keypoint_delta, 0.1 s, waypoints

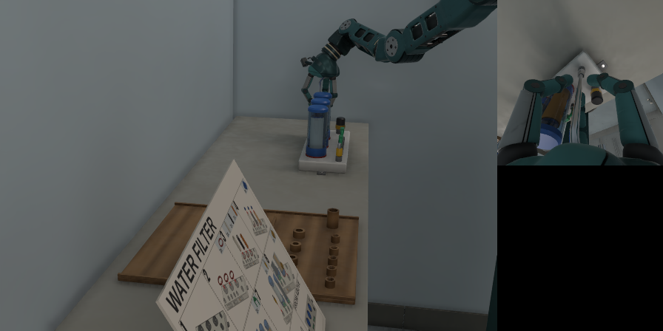R 229 438 1954, -8 100 -1, 98 8 16, 28, tips 0 -22 152, 19 11 152, -19 11 153. Base. Camera 554, 0 31 95, 100 -1 0

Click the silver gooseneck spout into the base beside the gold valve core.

R499498500500499500500499498t500500500i500500500m500500500 B500500501
